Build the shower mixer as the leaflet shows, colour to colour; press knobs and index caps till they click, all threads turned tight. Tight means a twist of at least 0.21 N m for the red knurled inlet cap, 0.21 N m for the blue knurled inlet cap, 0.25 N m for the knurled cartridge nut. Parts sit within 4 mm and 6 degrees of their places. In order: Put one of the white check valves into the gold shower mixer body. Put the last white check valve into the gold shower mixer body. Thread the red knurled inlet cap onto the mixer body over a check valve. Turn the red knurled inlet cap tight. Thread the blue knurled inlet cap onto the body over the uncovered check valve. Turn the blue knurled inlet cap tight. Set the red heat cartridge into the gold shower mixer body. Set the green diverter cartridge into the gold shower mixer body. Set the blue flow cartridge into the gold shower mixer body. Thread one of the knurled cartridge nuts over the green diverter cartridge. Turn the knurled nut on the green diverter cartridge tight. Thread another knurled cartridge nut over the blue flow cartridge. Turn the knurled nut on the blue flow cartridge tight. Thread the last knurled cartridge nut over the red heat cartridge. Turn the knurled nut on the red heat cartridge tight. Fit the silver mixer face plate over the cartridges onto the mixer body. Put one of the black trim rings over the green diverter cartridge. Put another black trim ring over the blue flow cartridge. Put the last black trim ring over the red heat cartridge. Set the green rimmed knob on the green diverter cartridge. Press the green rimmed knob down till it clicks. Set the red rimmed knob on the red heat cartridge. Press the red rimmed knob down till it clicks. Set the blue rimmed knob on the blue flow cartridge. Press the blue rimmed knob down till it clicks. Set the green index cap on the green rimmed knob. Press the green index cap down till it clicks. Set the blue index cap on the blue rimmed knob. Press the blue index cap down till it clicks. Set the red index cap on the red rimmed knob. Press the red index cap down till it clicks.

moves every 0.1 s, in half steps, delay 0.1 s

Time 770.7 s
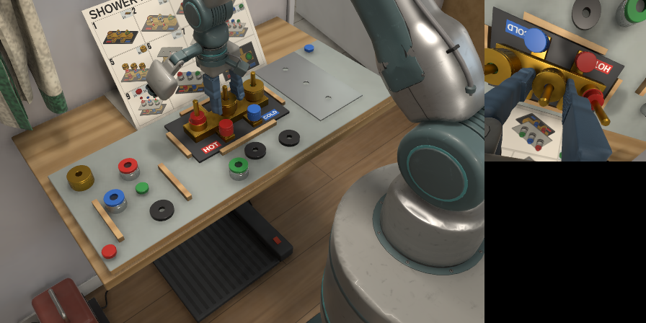C547 R478676456501600498420500440051e519539411

R494498528503624500500
R499498528503624500500
R507498527503626500500
R512498527503626500500
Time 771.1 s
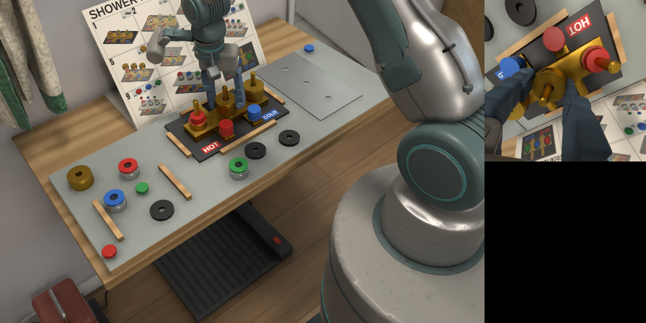C547 R476676462500600499403500524051e519541413

R519498523501628499500
R522498517503628500500
R527498510501632499500
R530498508501630499500
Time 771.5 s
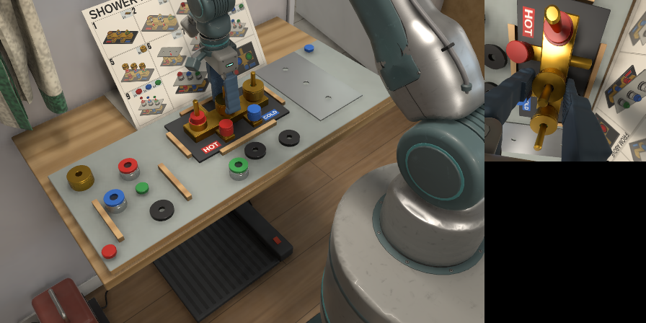C547 R480676467501600500466500594052e521542416

R533498499500632500500
R533498494503626500500
R527498488501614499500
R521498488501592499500
